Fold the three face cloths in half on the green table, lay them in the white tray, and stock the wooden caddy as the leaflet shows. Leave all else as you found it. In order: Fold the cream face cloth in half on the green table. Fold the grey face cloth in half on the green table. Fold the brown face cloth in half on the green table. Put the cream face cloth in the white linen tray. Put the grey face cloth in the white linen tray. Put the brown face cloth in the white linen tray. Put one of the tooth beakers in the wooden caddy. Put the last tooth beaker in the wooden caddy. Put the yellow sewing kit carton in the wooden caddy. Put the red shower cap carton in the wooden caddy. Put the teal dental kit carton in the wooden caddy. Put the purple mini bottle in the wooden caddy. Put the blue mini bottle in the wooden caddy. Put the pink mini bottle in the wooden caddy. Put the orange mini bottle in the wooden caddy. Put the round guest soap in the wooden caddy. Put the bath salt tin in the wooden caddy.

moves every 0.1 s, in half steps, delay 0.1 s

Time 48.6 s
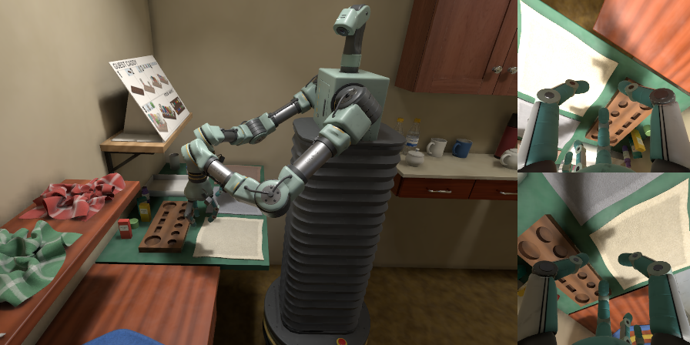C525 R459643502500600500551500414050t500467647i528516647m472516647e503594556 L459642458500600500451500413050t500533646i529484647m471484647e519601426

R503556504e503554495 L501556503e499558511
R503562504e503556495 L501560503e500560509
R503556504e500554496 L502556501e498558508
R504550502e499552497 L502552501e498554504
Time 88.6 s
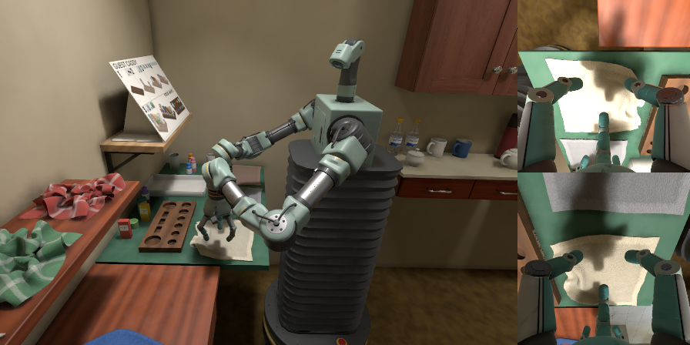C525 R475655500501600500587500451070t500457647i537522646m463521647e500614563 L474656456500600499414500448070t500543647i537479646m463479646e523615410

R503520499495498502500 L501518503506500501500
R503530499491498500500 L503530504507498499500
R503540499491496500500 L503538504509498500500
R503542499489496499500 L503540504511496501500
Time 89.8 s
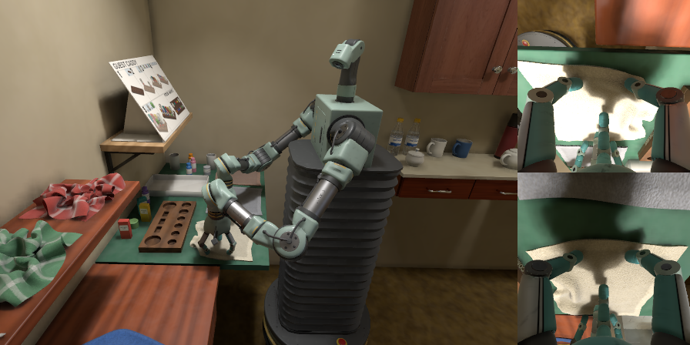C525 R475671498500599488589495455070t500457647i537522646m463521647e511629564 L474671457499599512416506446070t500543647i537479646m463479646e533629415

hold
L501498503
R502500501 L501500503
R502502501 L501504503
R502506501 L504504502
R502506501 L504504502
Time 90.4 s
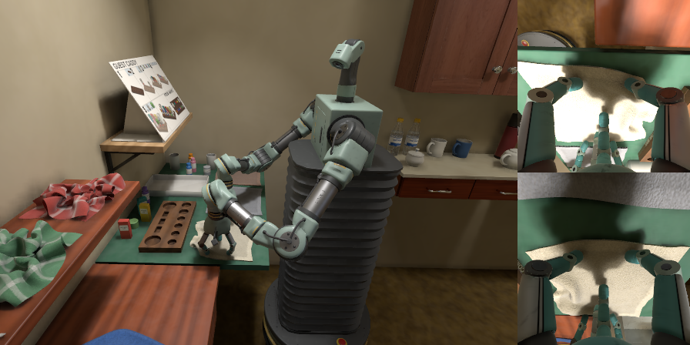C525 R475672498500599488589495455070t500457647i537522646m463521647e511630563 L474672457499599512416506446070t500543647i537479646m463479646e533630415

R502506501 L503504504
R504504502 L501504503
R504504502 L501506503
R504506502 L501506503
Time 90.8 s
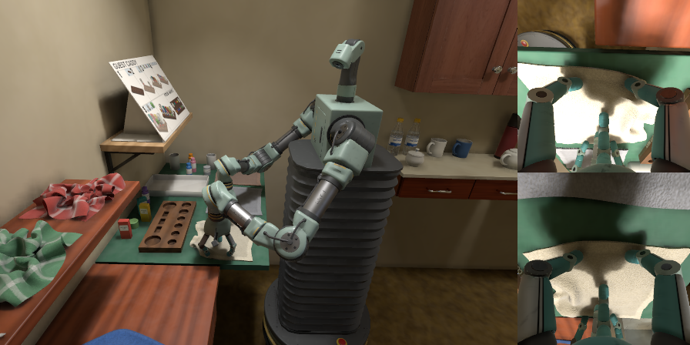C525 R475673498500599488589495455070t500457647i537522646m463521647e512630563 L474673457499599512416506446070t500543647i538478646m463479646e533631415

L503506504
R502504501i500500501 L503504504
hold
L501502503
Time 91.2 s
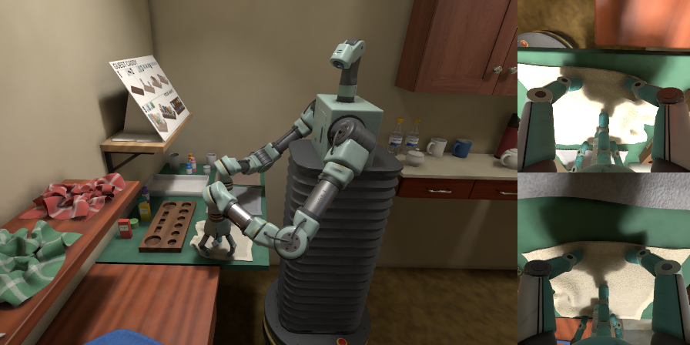C525 R475673498500599488589495455070t500457647i537522646m463521647e512630563 L474673457499599512416506446070t500543646i538479646m463479646e533631416

Li499500501
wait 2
Rt500502499i497499500m503498499 Lt500498500i497501500m503501500
R504502502t500506499i493496499m508496498 Lt500494499i492505499m508505499
Rt500509498i489493498m512493497 L502502501t500489498i486508497m514508497
R504502502t500509499 Lt500489498i485508497m513507497
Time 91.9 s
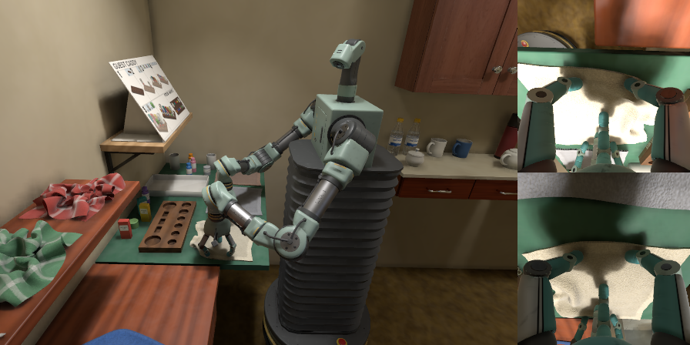C525 R475673498500599489589495455067t500458646i537522646m466520646e512630563 L474673457500599512416506446067t500542646i537478646m465480646e533631416

Rt500511498i487492497m510494497 Lt500489498i485509497m511506497
R503502504t500507499i492495499m505497499 Lt500493499i493505499m505503499
Rt500505500i497498500m501499501 L504500502t500496501i498502501m501501501
Ri500500501 Lm499499502
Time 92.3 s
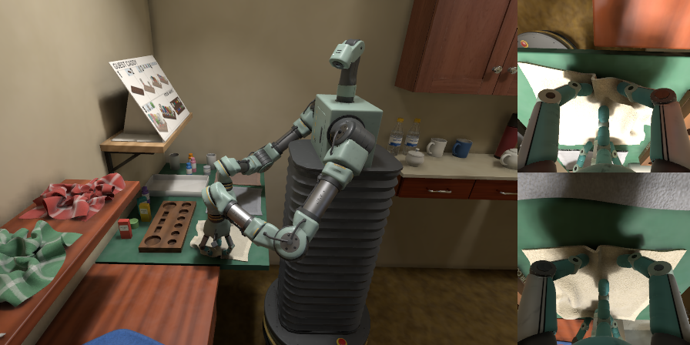C525 R475674498500599489589495455042t500468645i525514644m477513643e512631563 L474674457499599512416506446037t500530644i523487644m479488643e534631416

Rt500501501i502501501m498501502 L504502502i502499502m498499502
R504504502
Ri502501502m499501501
Rm499501501 Lm499499501
L504504502t500500501
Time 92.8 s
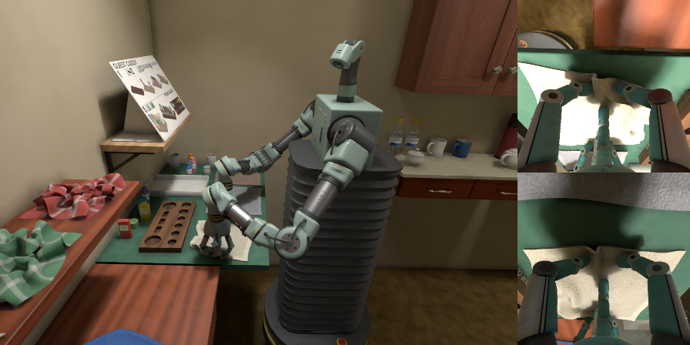C525 R475674498499599488589495455043t500469646i524515645m475514646e512631563 L474674457499599512416505446038t500529646i522487645m477487645e534631416

Ri503501501 Li503498502m499499501
R505502503t500500501m499501500 Lt500501500m498499500
Rt500497501i505502501m497502500 L504504500t500504500i506497501m496498500
Rt500495501i507504501m494503500 Lt500508500i509495501m493496500
R504504504t500494500i507504501m494503500 Lt500509501i510495501m493496500
Ri508505501 Lt500509502i511494502
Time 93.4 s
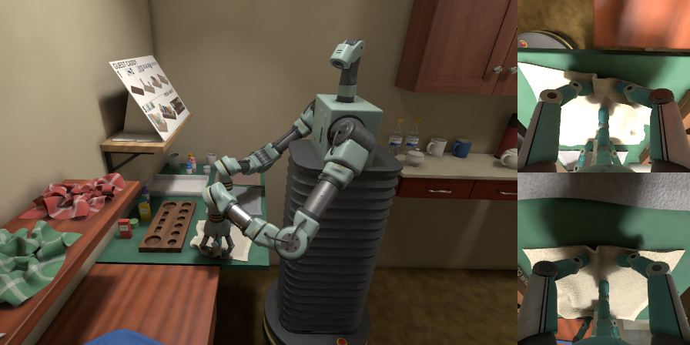C525 R475674498499599488589495455050t500467646i527515645m470517646e512631563 L474674457499599512416506446046t500531645i525486644m470483646e534631416

Rt500494501i508505502 Lt500509502i511493502
Rt500493501i509505502 Lt500510502i511493503
Rt500493502i509506502 Lt500510502i511493503
R502504505t500497501i505503502m502499500 Lt500502501i502499502m502501500
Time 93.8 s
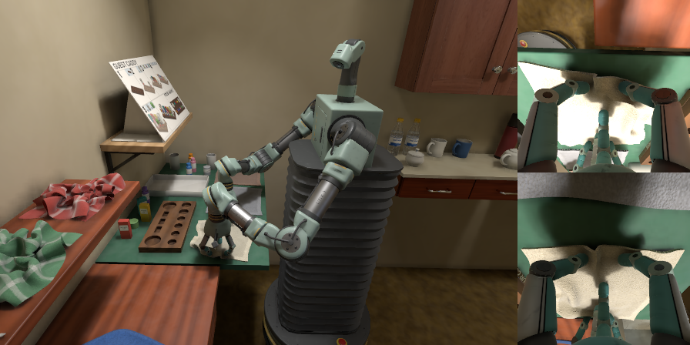C525 R475674498500599488589495455053t500466645i528516645m468518646e512631563 L474674457499599512416506447053t500534645i528484645m468481646e534631416

Rt500500501i499500501m503498500 L502504496t500496500i496502500m507504499
R502506505t500504499i494496499m507496498 Lt500492498i492505498m511506497
Rt500506499i492495498m508495498 Lt500493499m508505498
R502504505t500509498i488492497m511494497 Lt500492499i491507498m507504498
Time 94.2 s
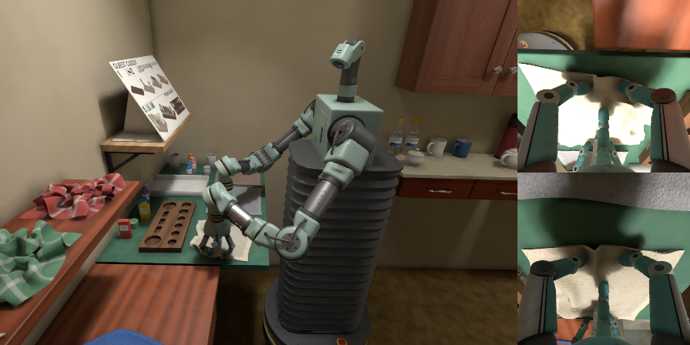C525 R475674498500599488589495455050t500467646i528517646m472516646e512631563 L474674457499599512416506446044t500531645i525484645m475485645e534631416

R502504505 L504502502t500495500i495504500m503502500
Rt500512497i487492495m511494496 L504502500t500494499i496503499m503502499
R506502505t500509498i492495498m506496498 L506504501i499502500m501501500
Rt500508499i495497499 L506504501t500496499
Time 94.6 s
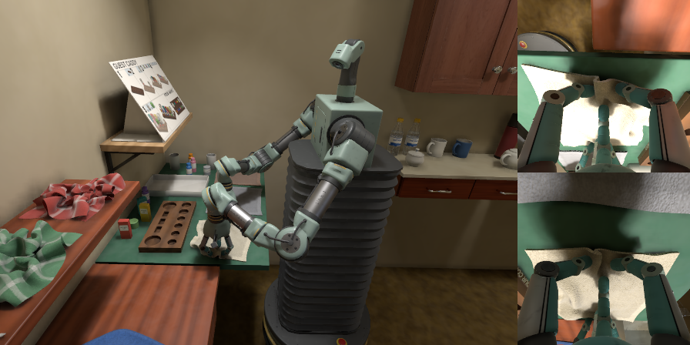C525 R475674499499599488589495455026t500474644i515509642m483510642e512631564 L474674456499599512416505446033t500528645i519488644m480488644e534631415

R506502505t500503501i500500502m499500502 Lt500497500i500501501m499499501
Rt500501501i503501502m497502502 L506502501t500498500i501500501m498499501
R505504503i504502503m497502503 L504504500i502500501m498499501
Rt500499501m497502502 Lt500499500i503499501m498499501
Ri504502503m497502502 Lt500499501m498498502
Rt500498502i504502502 Lt500496500i500501500m502501500
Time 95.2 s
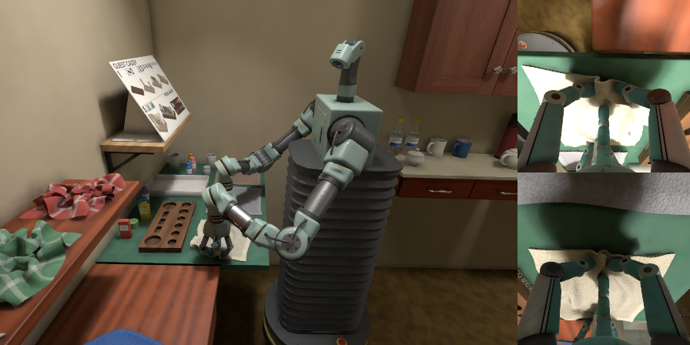C525 R475674499499599488589495455024t500478645i514509644m481511645e512631564 L474674456498599512416505447034t500527645i519488644m477487645e534631415

R504506504t500497502i506503502m497502501 L505504498t500493499i496503499m506504498
Rt500495502i508505502m496502501
R504504506i509505502m496502501 Lt500495499i497503500m503502499
Rt500494502i509505503 Li500501501m500500501
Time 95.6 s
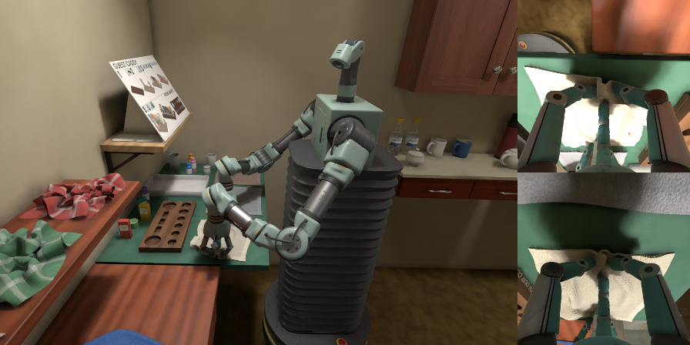C525 R475674499499599488589495455029t500478645i517510644m478512646e512631564 L474674456498599512416505447026t500524645i516490644m482490644e534631415

Rt500493502i509505503 Lt500498500i502500501m498498501
Rt500496502i505503502m501500500 L506506501
Rt500497502i504502502 Lt500499500i503499501m498499501
Rt500501500i498499500m505497498 Lm498499501
Rt500503499i496498499m507496497 L506504501t500500501m498499501
R504506506t500506498i492495497m510494496 Lt500497499i500501500m502501499
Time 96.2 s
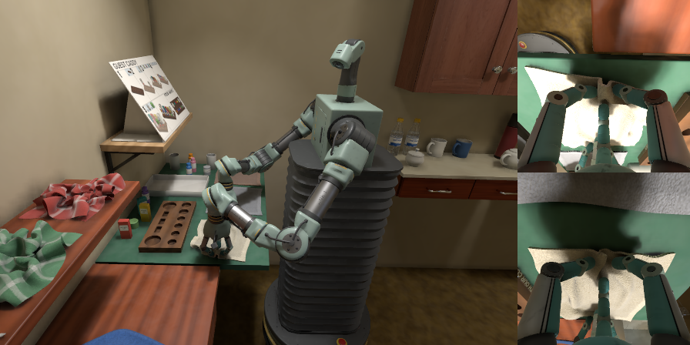C525 R475674499499599488589495455031t500477645i519511645m478513646e512631564 L474674456498599512416505447028t500524645i516490644m480488645e534631415

R504506506t500508497i489493495m511494495 L505504498t500493498i495504498m507504497
R504504506m508495497 L505506498t500491497i493505497m510506496
Rt500505499i495496498m504498499
R505502503t500505499i496496498m503498499 Lt500489496i490507495m511506495
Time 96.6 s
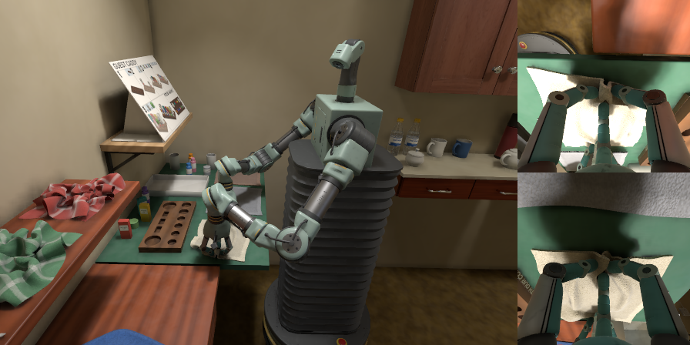C525 R475674500499599488589495455011t500483643i510507642m490506641e512631565 L474674455498599512416505447017t500519644i512493643m486492643e535631415

Ri497497499m502499500 L506502501i492505496m508504496
R504504504t500503500i498498500m501500500 L504502500t500493498i494503498m506503498
Rt500500501i500499501m499501501 L504502500t500496500i498501500m503502500
Rt500499502i502500502m498502502 Lt500499501i500500501m501500501
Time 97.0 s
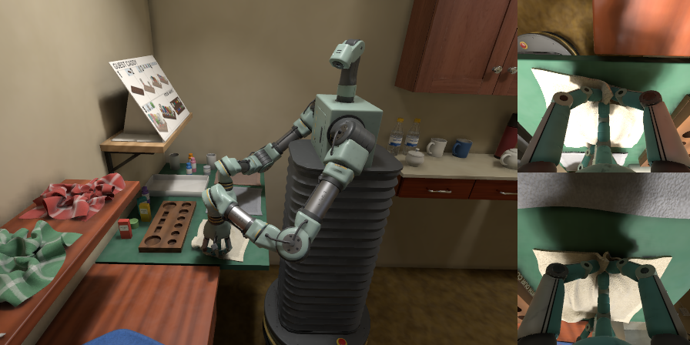C525 R475674500499599488589495455010t500485643i510506642m490506642e512631565 L474674455499599512416505446010t500515644i509494642m488493643e535631415

Rt500498502i503501503m496502503 L504504502t500500501i502499502m499499501
Rt500497502i504501503m496502503 Li502499502m499499501
R504504502m497502502 Lt500501501i503498502m498499501
R503504504i504502502 Lm498499501
Rt500497502i505502502m498501501 L504504500t500503502i505498503m498498502
R504504506i503501502m499500501 Li503499502m499499501
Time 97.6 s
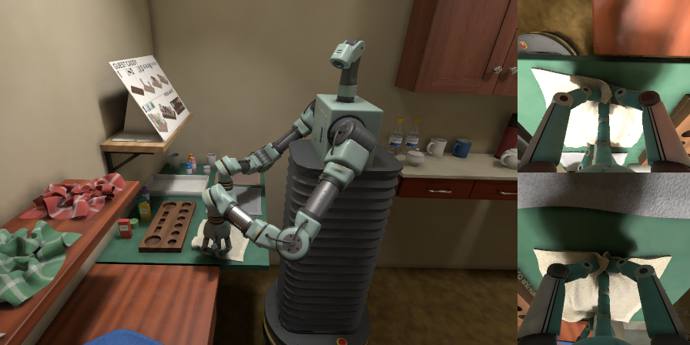C525 R475674500499599488589495455013t500485644i511507644m486508645e512631565 L474674455499599512416505446013t500515644i510493644m485492645e535631415

Rt500500501i499499500m504498499 L504504497t500499500i498502500m504502499
Rt500503499i494496498m508495496 L504506497t500495498i493504497m509505495
Rt500504499m508495496 Lm509505496
R504504506t500508497i490493495m511494494 L504504497t500491497i489507494m513507493
R504504506t500508497i490493494 Lt500490496i488508492m514508492
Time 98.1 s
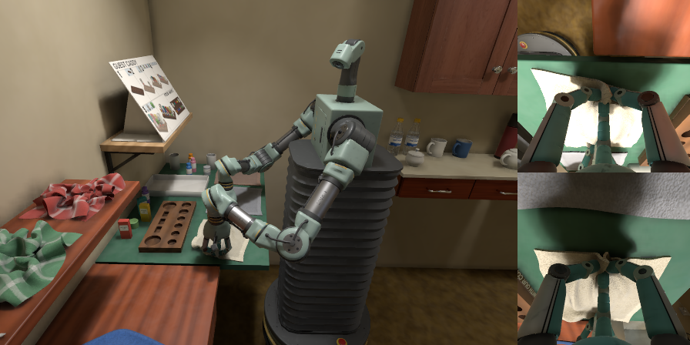C525 R475674500500599488589495455007t500487644i508506644m491505643e512631565 L474674455499599512416505446008t500513644i509494644m489494644e535631415

R504504506t500513494i484490489m516491490 L504504496t500484492i481512486m520512486
R504504506 Li480512486m520512486
R504504506t500516491i479487485m521489485 Lt500483490i479513484m522513484
R503504508t500517491i478486484m522488484 L504504496i479514484
Rt500517490
R503506508i478486483 L505504494m522513484
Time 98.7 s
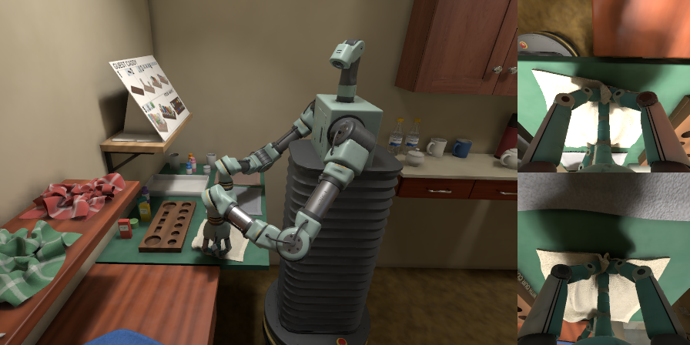C525 R475674501500599488589495455004t500489644i507506644m491505644e512631566 L474674455499599513416506447007t500512643i508494643m489494644e535631415

R503506508m523488483
R502504510 L504506493
L504506493
R502506510
L504504493i479514484
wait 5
R504496506503500499500 L504496496496498498500
R503486504505502498500 L505486498495498497500
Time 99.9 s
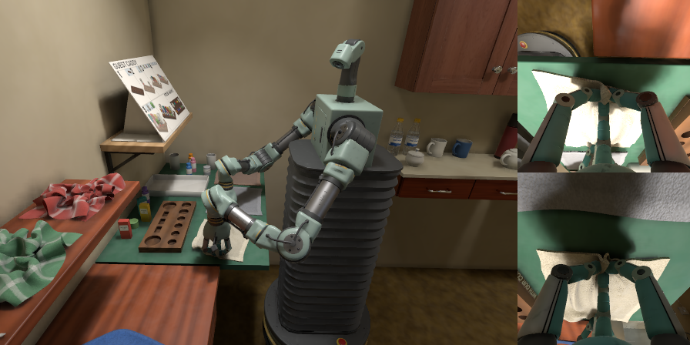C525 R475674501500599487589494455004t500489644i507506643m491505644e512631566 L474674455499599513416506447007t500512643i508494643m489494644e535631414

R502470501 L504468502492498498500
R501454498505502498500 L502452505492500498500
R500442500504502500500 L502440505
R500438500504502500500 L503438504496502500500
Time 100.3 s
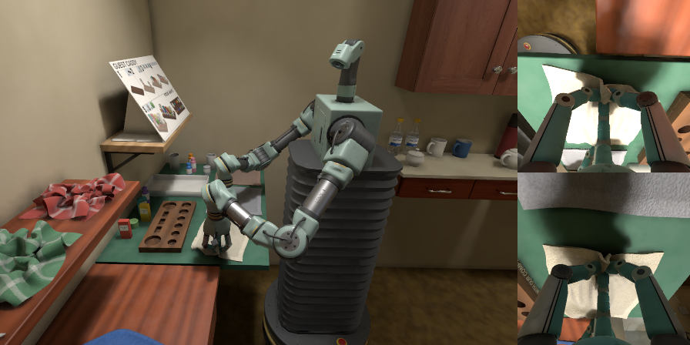C525 R475668500501600491589495454004t500489644i508505644m491504643e509627565 L474668455500600509416505446006t500512643i508494643m490494644e531626412

R499440502504502500500 L504438502496502500500
R501440503 L504440502
R500440504504502500500e471458499 L504440502e472458488
R500440504 L502440501498502499500e474460489
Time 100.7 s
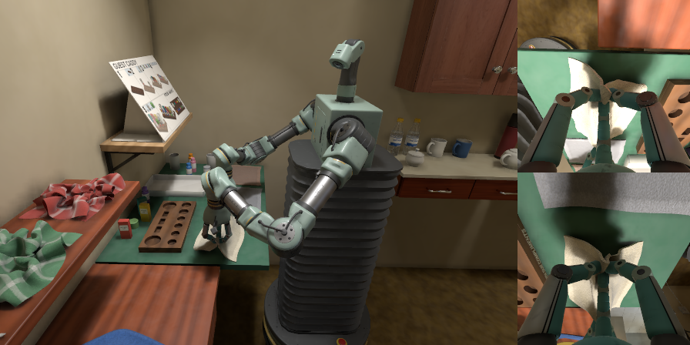C525 R475659500501600493588496453004t500489644i508505644m491504643e503620566 L474659455500600507416504447006t500512643i508494643m490494644e527618408

R501440503503502499500 L501438503496502498500e473458491
R499440502503502499500 L502438501496502500500
R499438502 L504438502496502500500
R498440504503502499500 L504442502
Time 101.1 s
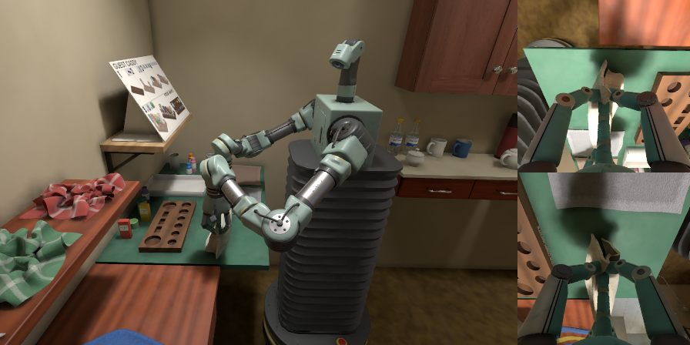C525 R475650500501600494588497452004t500489644i508505644m491504643e499614566 L474650455500600506415503447006t500512644i508494643m490494644e524613407

R501450503502502501500 L504450502498502499500
R501460503502502501500 L504460502
R503476504 L504474502
hold
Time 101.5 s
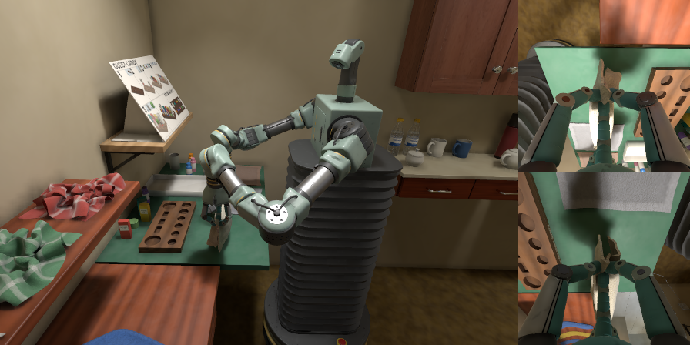C525 R474642500500600495587497451004t500489644i508505644m491504643e495605567 L475642455500600505415503448006t500512644i508494643m490494644e521605405

hold
hold
hold
hold
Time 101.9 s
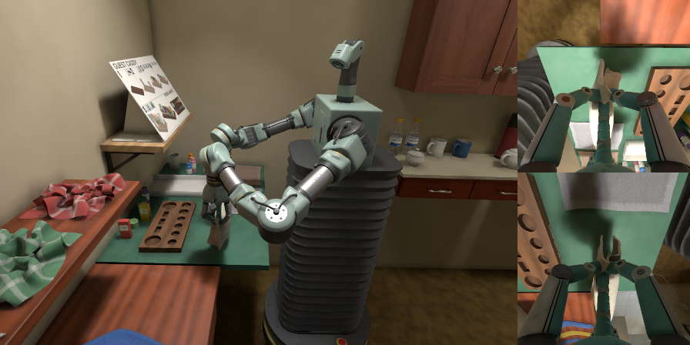C525 R474642501501600496587497451004t500489644i508505644m491504643e495604567 L475641455501600505415503448006t500512644i508494643m490494644e521604404

L502498501
hold
hold
hold
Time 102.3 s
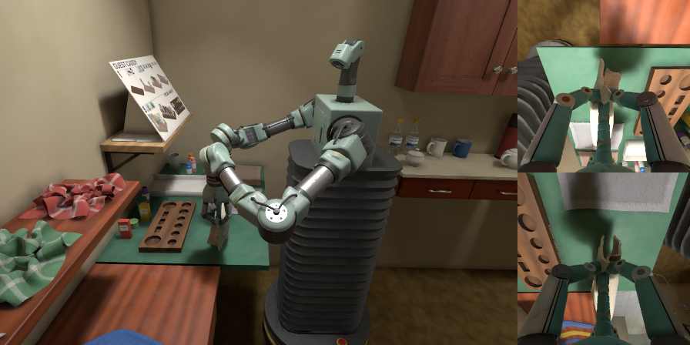C525 R474642501501600496587497451004t500489644i508505644m491504643e495604567 L475642455501600505415503448006t500512644i508494643m490494644e521604404

hold
hold
hold
hold
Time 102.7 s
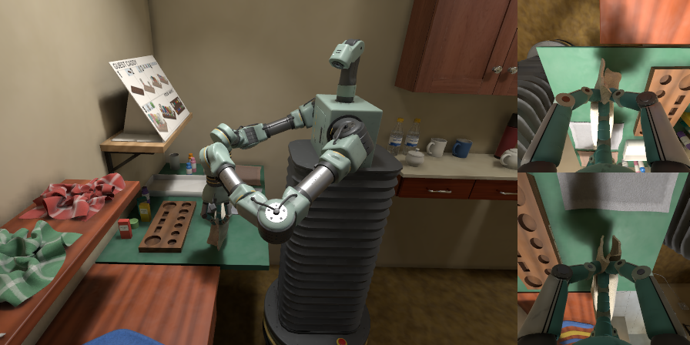C525 R474642501501600496587497451004t500489644i508505644m491504643e495604567 L475642455501600505415503448006t500512644i508494643m490494644e521604404

hold
hold
hold
hold
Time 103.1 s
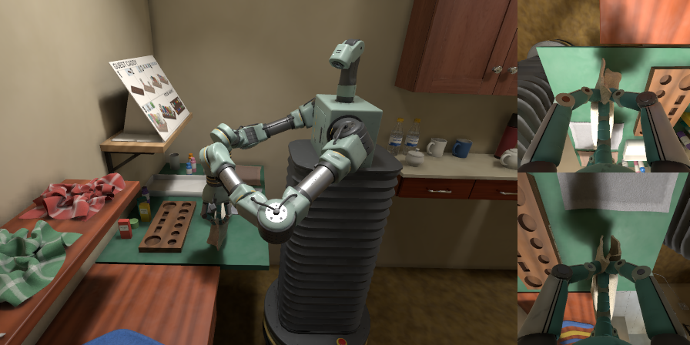C525 R474642501501600496587497451004t500489644i508505644m491504643e495604567 L475642455501600505415503448006t500512644i508494643m490494644e521604404

hold
hold
hold
hold
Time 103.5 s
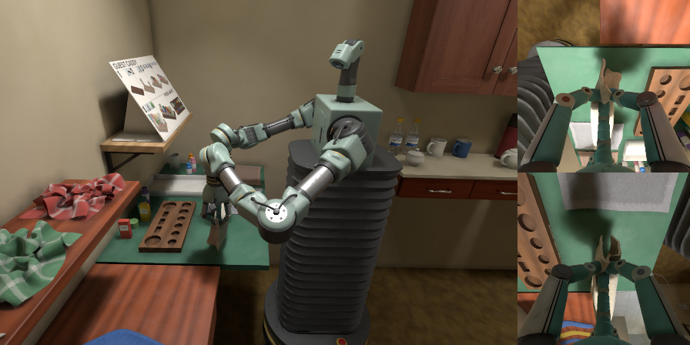C525 R474642501501600496587497451004t500489644i508505644m491504643e495604567 L475642455501600505415503448006t500512644i508494643m490494644e521604404

hold
hold
hold
hold
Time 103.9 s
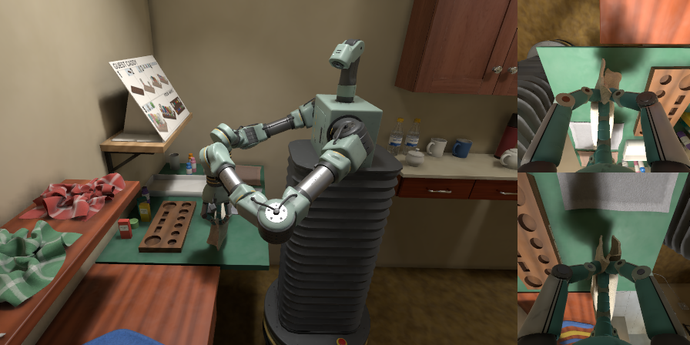C525 R474642501501600496587497451004t500489644i508505644m491504643e495604567 L475642455501600505415503448006t500512644i508494643m490494644e521604404

hold
hold
hold
hold
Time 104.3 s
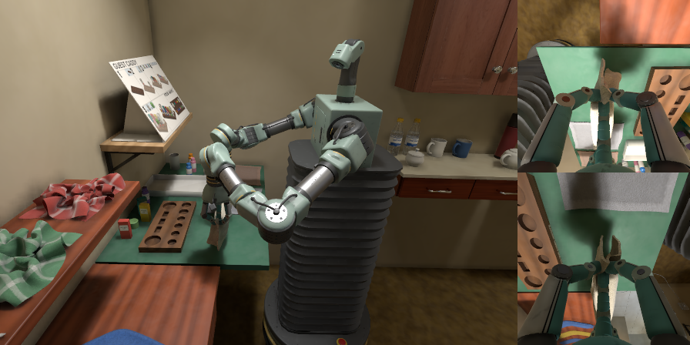C525 R474642501501600496587497451004t500489644i508505644m491504643e495604567 L475642455501600505415503448006t500512644i508494643m490494644e521604404

hold
R510500503499500502500 L510500503499502502500
R517504502498500504500 L519506503500502504500
R529514501499500506500 L530514504501502507500
R535522502498500508500 L537522503502500510500
